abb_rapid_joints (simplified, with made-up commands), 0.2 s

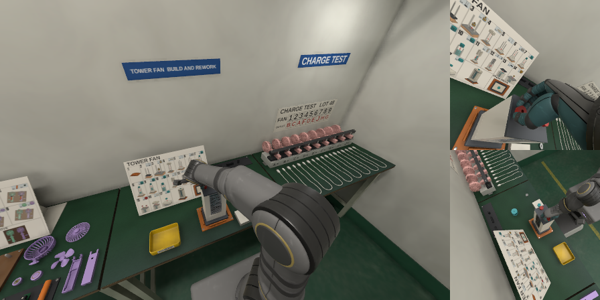R joints -41 -2 -23 122 -41 38 69, 456 60 257, -1 0 -100, 91 -41 -1, 12, tips 14 25 104, 20 47 104, 5 52 105. Torso joints 569. Base. Camera 20 128 775, 75 -29 -60, -36 -93 0
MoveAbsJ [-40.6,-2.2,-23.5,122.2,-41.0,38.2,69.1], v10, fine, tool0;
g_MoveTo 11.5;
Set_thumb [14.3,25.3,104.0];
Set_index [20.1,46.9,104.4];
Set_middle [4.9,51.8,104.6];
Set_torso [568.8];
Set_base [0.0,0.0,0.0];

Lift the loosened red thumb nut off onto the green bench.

MoveAbsJ [-46.2,-6.7,-36.7,126.1,-19.7,23.6,22.1], v300, fine, tool0;
g_MoveTo 0.0;
Set_thumb [13.0,37.6,100.1];
Set_index [19.2,43.4,103.8];
Set_middle [4.9,47.3,102.8];
Set_base [0.1,0.1,0.0];
